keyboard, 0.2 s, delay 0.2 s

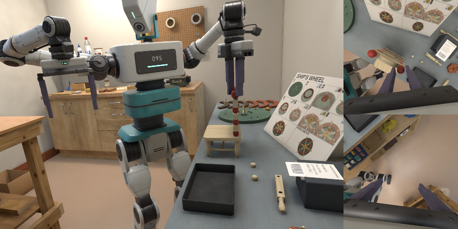R -341 145 728, 0 100 0, -87 0 -49, 128. L 209 142 777, 0 100 0, 39 0 -92, 36. Base. Camera 392, -2 25 97, 100 9 0

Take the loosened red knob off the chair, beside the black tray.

L> f1 e24
